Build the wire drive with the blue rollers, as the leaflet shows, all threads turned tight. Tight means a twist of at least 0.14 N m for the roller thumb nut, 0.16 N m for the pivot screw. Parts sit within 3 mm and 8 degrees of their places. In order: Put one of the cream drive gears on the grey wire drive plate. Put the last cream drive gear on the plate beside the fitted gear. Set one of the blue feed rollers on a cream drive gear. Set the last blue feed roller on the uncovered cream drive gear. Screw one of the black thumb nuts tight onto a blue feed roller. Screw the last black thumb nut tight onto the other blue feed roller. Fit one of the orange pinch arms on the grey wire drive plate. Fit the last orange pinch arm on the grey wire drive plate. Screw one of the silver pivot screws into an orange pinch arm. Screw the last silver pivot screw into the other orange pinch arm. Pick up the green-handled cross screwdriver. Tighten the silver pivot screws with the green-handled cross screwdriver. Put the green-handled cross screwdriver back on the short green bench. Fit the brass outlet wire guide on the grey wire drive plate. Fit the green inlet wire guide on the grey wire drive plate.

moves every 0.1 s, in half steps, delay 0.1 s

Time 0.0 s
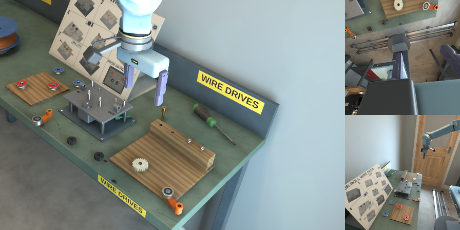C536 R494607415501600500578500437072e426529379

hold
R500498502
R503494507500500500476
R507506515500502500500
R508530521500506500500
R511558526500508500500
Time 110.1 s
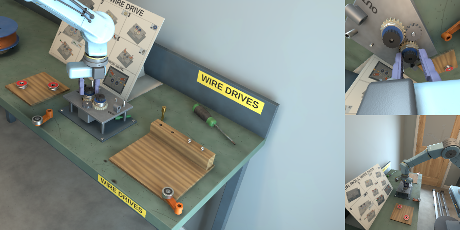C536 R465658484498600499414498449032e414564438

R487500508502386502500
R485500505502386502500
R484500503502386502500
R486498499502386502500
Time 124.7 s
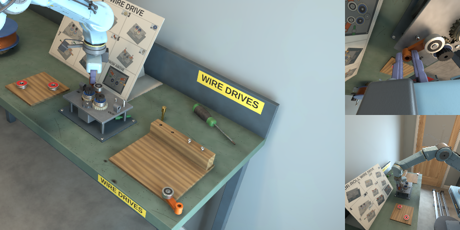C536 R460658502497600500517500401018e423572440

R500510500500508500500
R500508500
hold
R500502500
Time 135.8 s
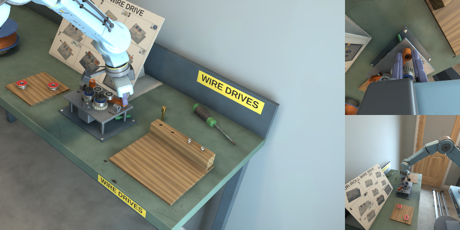C536 R487659480521598507534499406018e431562429

R500506500
hold
R500502500
R500502500
hold
R500502500500500500510
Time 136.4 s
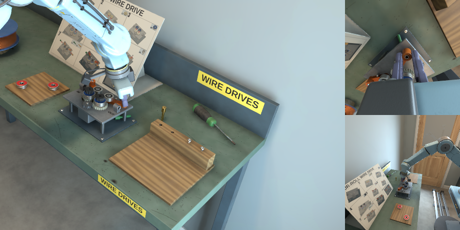C536 R487661480521598507536499407018e431563430

R500502500500500500506
hold
hold
hold
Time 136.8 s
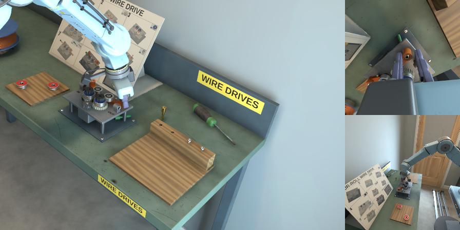C536 R487661480521598507536499407024e431563429

hold
R498488498
R500474498498496500500
R508466490496482501500
R523468481492466501494
R541474472488450502500
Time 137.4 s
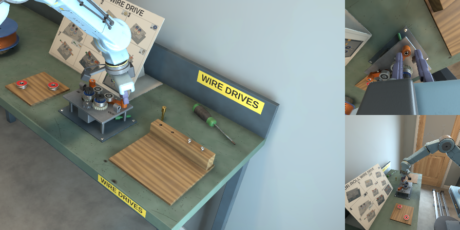C536 R488656479520598507541498409024e431560427

R553480466487438505500
R564488459487428505500
R569494456487424505500
R567498457489424506500
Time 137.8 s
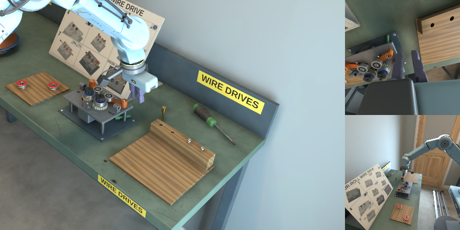C536 R497652473516599505572492431018e443560419

R567502457489422506500
R569504456491420506500
R568508459491422506500
R569510456493422507500
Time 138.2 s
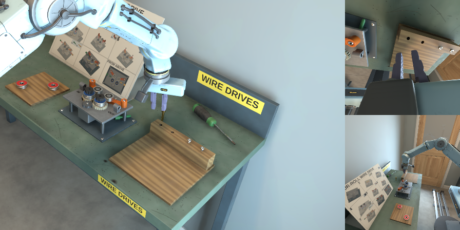C536 R511652463509600503598492482018e457565410

R566514459495424507500
R558516463497432507500
R549518470497444505500
R536520477498464502500
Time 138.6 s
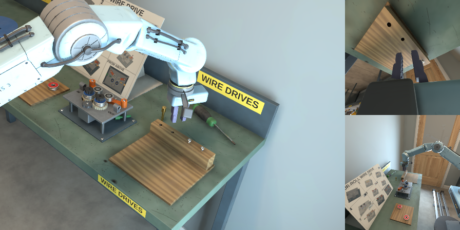C536 R527655453502600501590498544018e469575403

R522520486500482502500
R511512492
hold
hold
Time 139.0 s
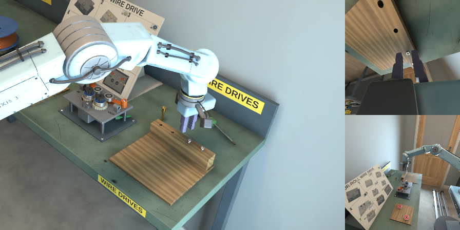C536 R533659450500600500581500559018e473581401

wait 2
R502502500
R504506497
R504508497
R504508497
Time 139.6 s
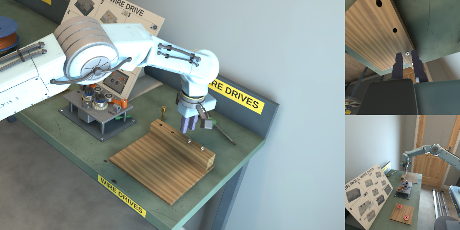C536 R533659450500600501581500559018e473582401

R504510497
R504510497
R504510497
R503510495
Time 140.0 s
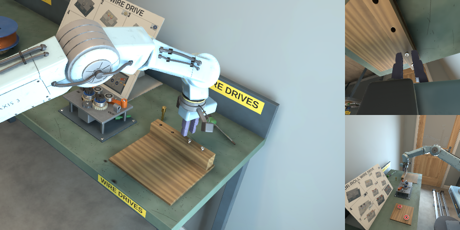C536 R534661449500600501581500559018e474583401

R503510495
R503510495
R503510495
R505508495
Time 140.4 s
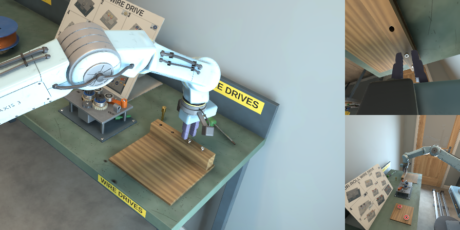C536 R535663448500600501581500559018e475584401

R505508495
R503510495
R501510496
R502508498
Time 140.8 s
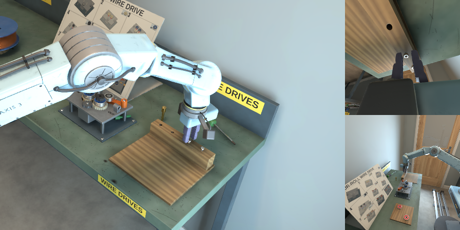C536 R536665447500600501581500559018e475585400

R502506500
R500506500
hold
R500506500
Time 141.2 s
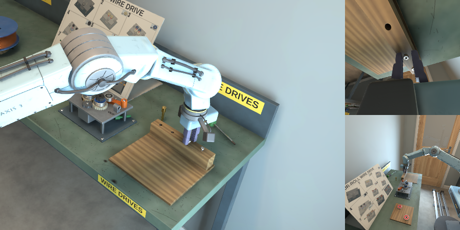C536 R536667447500600501581500559018e476586400

R500508500498500500500
R500500500500500500500
hold
hold
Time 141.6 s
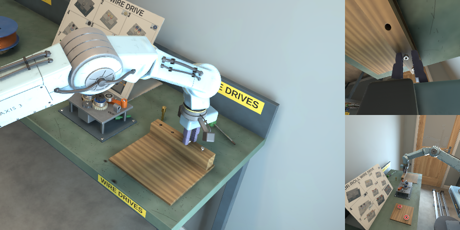C536 R536667447500600500581500559018e476586400

hold
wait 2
R500496502498500500500
R502492502
R502494502
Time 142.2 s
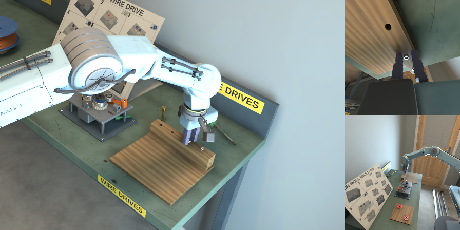C536 R536666447500600500581500559018e476586400

R502498500500500500482
hold
hold
hold
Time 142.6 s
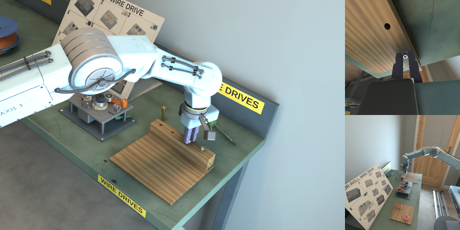C536 R536666447500600500581500559010e476587401

hold
hold
R500482500
R494466503500496500500
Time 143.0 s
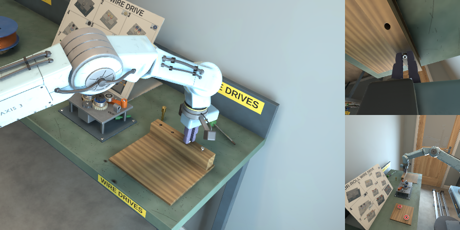C536 R536666447500600500581500559009e476587401

R478454514500482500500
R456454527500468500500
R432458541500454500500
R414466551500444500500
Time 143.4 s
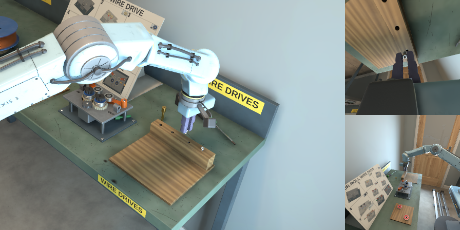C536 R531657450500600500573500569009e472580401

R405476557500438500500
R401482559502438500500
R401490559502438500500
R401496559500438500500
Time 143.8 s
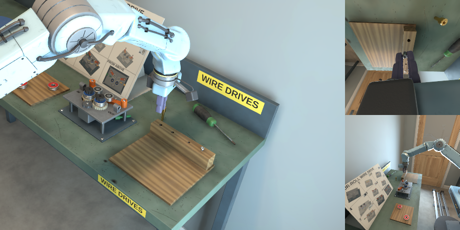C536 R512651462501600500536500593009e464569403

R410502554500444502500
R425508545500454502500
R447514532500470500500
R465518521500486500500
